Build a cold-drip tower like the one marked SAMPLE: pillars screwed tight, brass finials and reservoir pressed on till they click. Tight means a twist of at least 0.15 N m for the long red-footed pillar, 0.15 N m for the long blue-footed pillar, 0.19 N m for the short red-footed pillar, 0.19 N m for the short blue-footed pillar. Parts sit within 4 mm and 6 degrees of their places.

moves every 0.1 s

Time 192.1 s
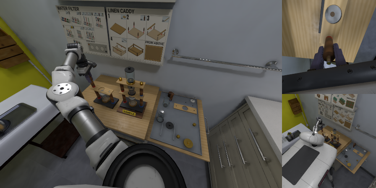C547 R405615392500600500503500400024e434565307 E504547

R500503501500558501500
R500503501500558500500
R500503500500554500500
R500503500500534500500
hold
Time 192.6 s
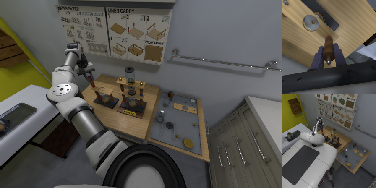C547 R405615392500600500415500447024e434565307 E504547

R500503500500502500500
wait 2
R500502500
R500501500500500500514
R500500500500500500510
hold
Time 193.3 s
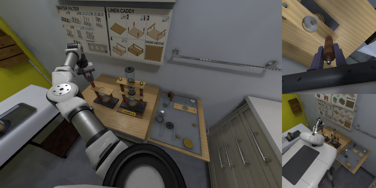C547 R405615392500600500414500449033e434565307 E504547

hold
R500500500500496500500
R500500500500476500500
R500500501500455500500
R500500500500445500500
